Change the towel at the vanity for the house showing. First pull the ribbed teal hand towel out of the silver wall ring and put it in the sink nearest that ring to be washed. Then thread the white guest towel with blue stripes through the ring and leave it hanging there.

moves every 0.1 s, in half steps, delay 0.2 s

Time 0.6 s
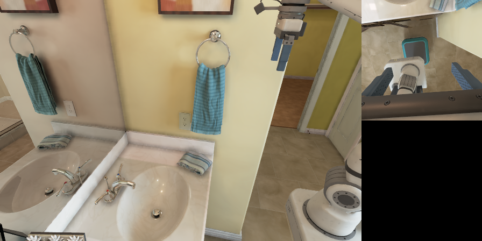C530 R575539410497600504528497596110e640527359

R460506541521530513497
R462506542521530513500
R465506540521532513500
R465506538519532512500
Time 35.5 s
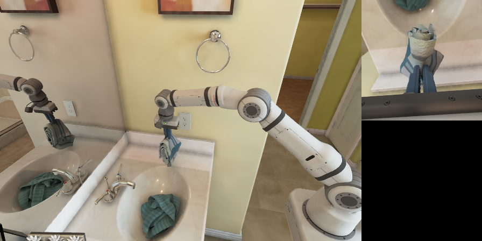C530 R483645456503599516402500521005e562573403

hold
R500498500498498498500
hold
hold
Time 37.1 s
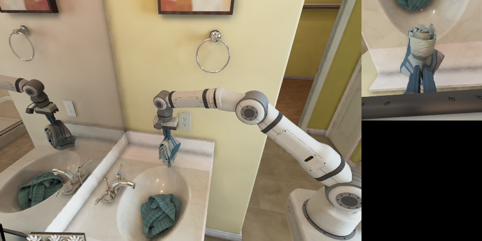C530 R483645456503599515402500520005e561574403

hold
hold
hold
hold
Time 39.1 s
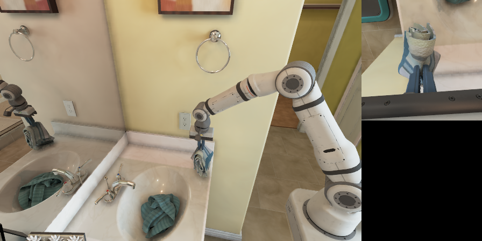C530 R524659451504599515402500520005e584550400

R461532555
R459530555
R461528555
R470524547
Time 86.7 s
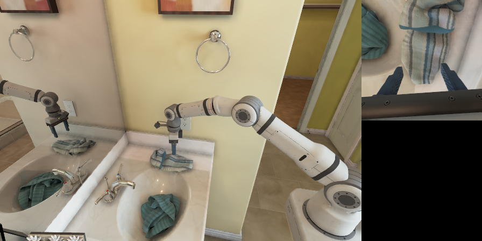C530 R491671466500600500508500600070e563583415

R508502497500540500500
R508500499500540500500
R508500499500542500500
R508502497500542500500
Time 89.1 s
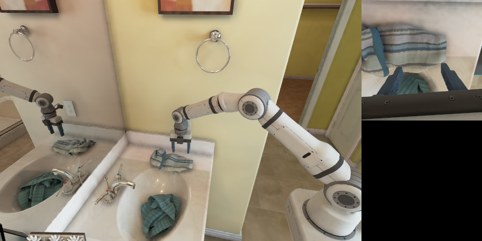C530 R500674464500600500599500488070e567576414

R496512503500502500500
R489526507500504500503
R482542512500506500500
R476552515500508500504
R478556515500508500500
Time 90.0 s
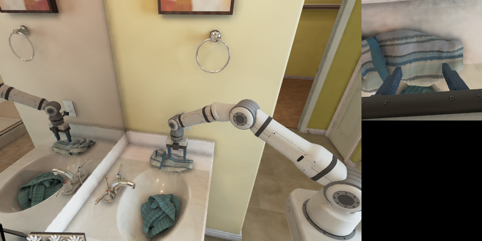C530 R494689468500600499598500480074e561591418

R498532502
R500528502
R500524502
R500516500
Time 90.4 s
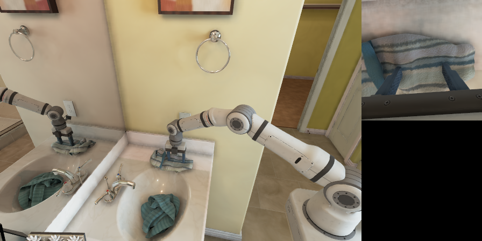C530 R493696469500600500598500480074e560596419

hold
R500510500498500498490
R500508500498500498500
hold
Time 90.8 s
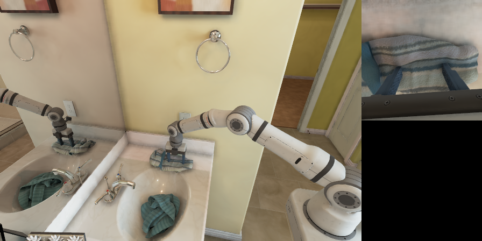C530 R492697469499600500598501480074e559597420

hold
hold
hold
R504508499498500498490
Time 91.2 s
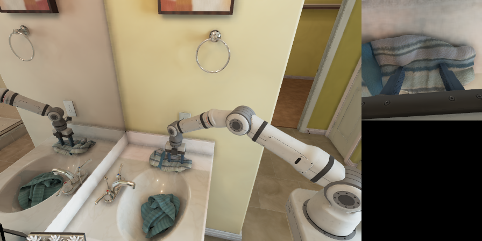C530 R492697469499600500598501480064e559597420

hold
hold
hold
R504508499501500496490
hold
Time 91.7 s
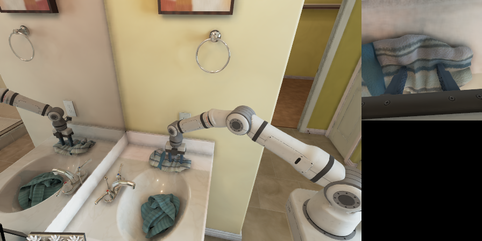C530 R492697469498600500598502480055e560597420

hold
hold
R504508499498500498490
hold
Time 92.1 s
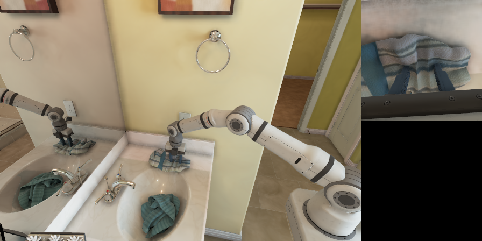C530 R492697469499600501598501479045e559597419

hold
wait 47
R504508499499500496490
hold
hold
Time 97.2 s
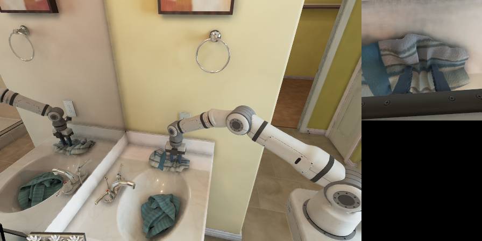C530 R492697469499600500598502479035e559597420

hold
R504508499500500498497
hold
hold
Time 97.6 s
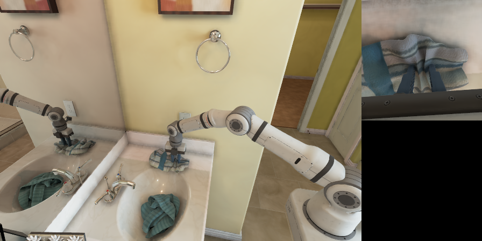C530 R492697469499600500598501479023e559597420

hold
R504506499498500498490
hold
R502506498
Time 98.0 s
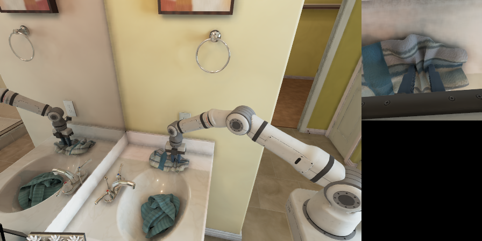C530 R492697469499600501598501479019e559596420

hold
R502506498498500498493
R502506498498500498493
R502506498500500500495
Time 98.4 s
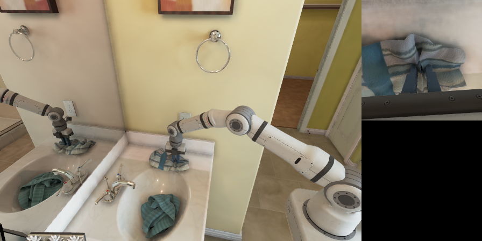C530 R492697469499600500598501479011e559597420

R502504498500500500495
hold
hold
hold
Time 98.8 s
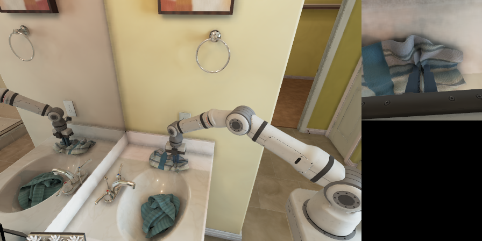C530 R492697469499600500598501479007e559597420

hold
hold
R502490498
R502476498
R500456498500498500500
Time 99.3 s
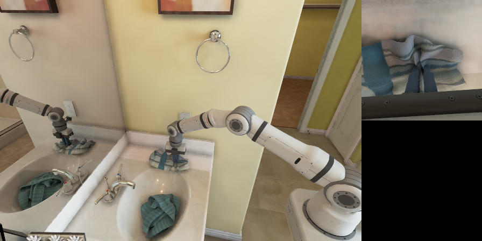C530 R492696469500600500598500479007e559596419

R500442498498498500500
R501430496498494500500
R503426494496492501500
R505420493492486501500
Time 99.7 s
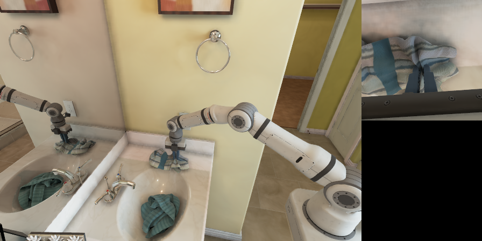C530 R493686468500600499598500481007e561590418

R505416493490484501500
R505414493490480501500
R507416493490480501500
R507420493490482501500
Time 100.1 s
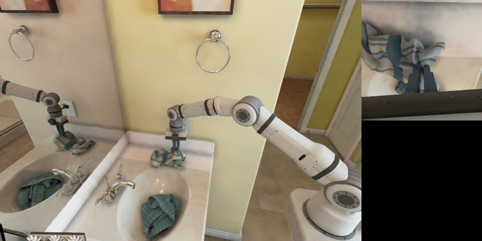C530 R494669467500600493600500492007e564583417

R505428493490484501500
R503444494492486501500
R502462496496490501500
R502482498498494500500
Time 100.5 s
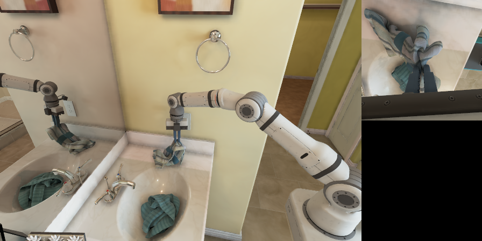C530 R495654465500599487600500503007e566580417

hold
hold
hold
hold
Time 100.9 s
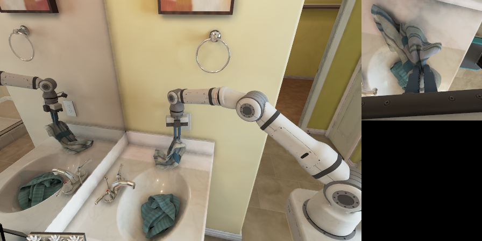C530 R495652465501599486600500505007e567580417

hold
hold
hold
hold
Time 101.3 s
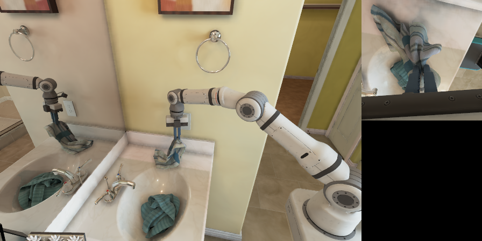C530 R495652465501599486600500505007e567580417

hold
hold
hold
hold
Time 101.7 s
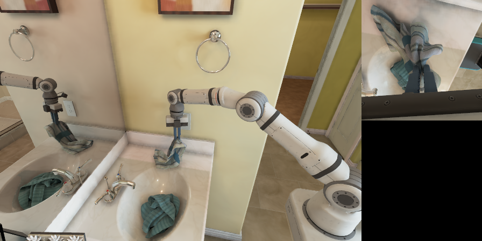C530 R495652465501599486600500505007e567580417

hold
hold
hold
hold
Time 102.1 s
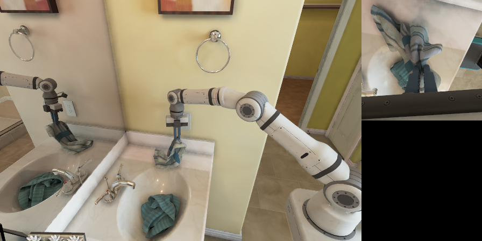C530 R495652465501599486600500505007e567580417

hold
hold
hold
hold
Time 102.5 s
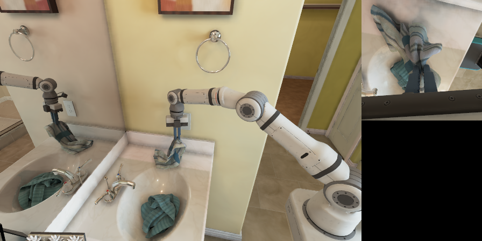C530 R495652465501599486600500505007e567580417

hold
hold
hold
hold
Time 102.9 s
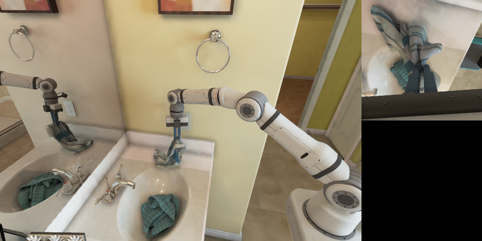C530 R495652465501599486600500505007e567580417

hold
hold
hold
hold
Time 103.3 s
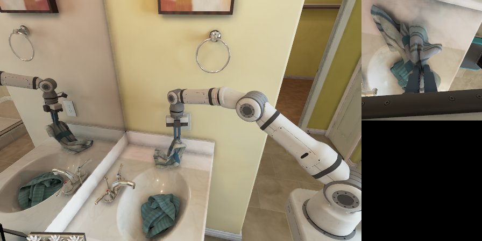C530 R495652465501599486600500505007e567580417

hold
hold
hold
hold
hold
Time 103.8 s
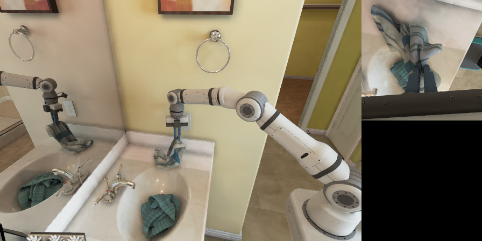C530 R495652465501599486600500505007e567580417

hold
R516504500500496500500
R532512500502494500500
R552520501502492502500
R563526500502492502500
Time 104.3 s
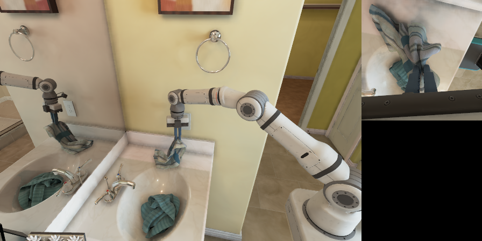C530 R498654465501599487600500507007e568577417

R568532501502492500500
R566536501504492501500
R562542504502494500500
R558546505502496500500
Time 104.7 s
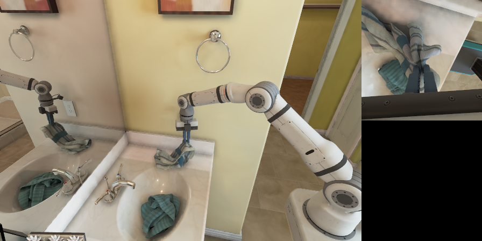C530 R511660465501599489599501512007e575568416

R552554507
R548554506
R542554505
R536554505500498500500
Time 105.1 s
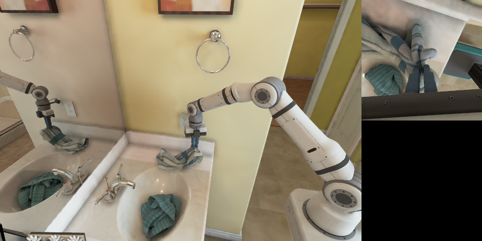C530 R523672467501599490599501514007e579566417

R526552503
R520550503
R514544500
R510534499500500500528
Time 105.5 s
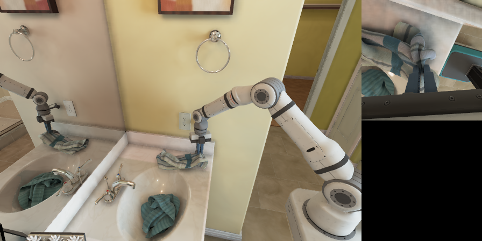C530 R527681468501599490599500514007e579568420

R506518501
hold
hold
hold
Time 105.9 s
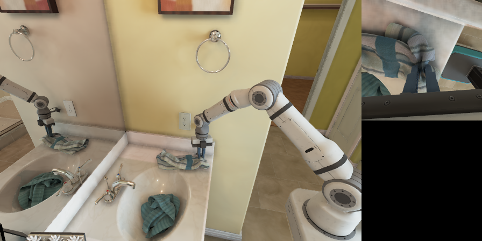C530 R529686468501599490599500514021e579570422

hold
R500496498500500500504
R498486498500504500500
R497470496502508500506
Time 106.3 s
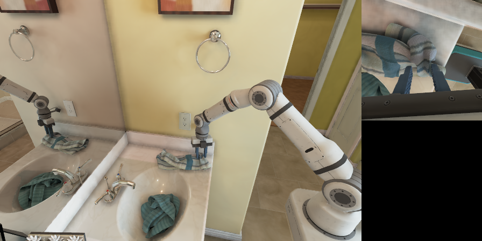C530 R529686468501599490599500514039e579570422

R495454495504512501500
R495442495504514501509
R490442497506508501500
R486452498506496503506
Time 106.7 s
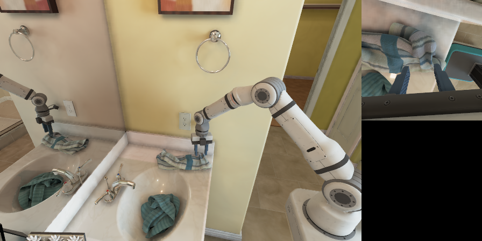C530 R528678467500600492600501507053e581565418

R480472499507480505500
R480490501507470505506
R479500503507464505500
R481502504507462507506
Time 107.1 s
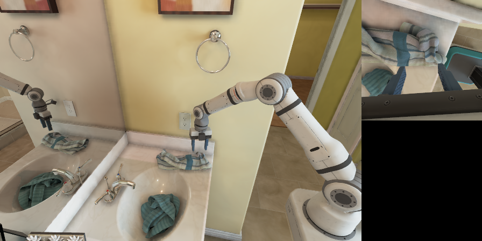C530 R524671467498600496598503517065e581562415

R481502504507462507500
R481502504507464507505
R479500503509464507500
R479500503509462507506
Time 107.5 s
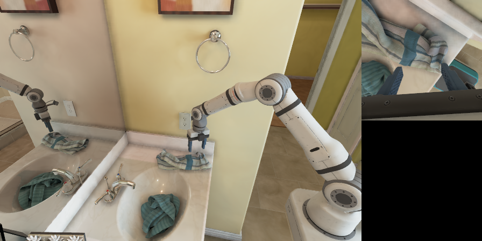C530 R520672467494600500590505543076e580562414

R481500504507462507500
R481502504507464507506
R481502504507464507500
R482500502507462505505
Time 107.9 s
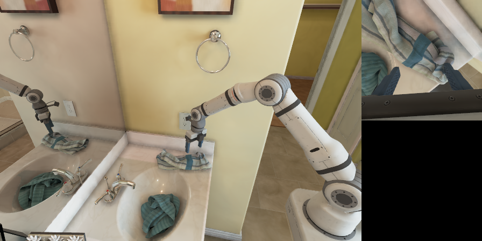C530 R516672468489599504576506565088e580562414

R482500502507462505500
R479502503507464507506
R479502503507464507500
R479500503507464507506
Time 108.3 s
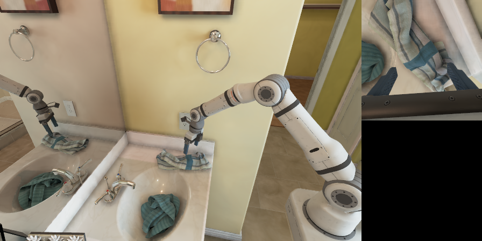C530 R512672469483598505556505583099e579563414

R480500501509462507500
R480500501509464507504
R482500500507468505500
R486498502505474505500
